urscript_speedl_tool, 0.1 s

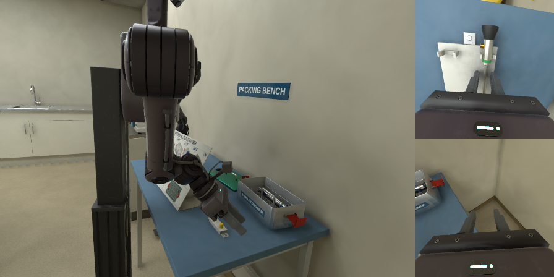R 109 347 529, 73 68 -8, -10 0 -100, 41. L -135 479 1481, 11 99 5, 90 -13 43, 25. Base. Camera 506, 1 22 98, 100 -6 0

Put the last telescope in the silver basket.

speedl(in_tool([0.000, 0.000, 0.000, 0.00, 0.00, 0.00]), a=5) # right
rq_move(160) # right
speedl(in_tool([0.000, 0.000, 0.000, 0.00, 0.00, 0.00]), a=5) # left
rq_move(255) # left
set_base([0.000, 0.000, 0.00])
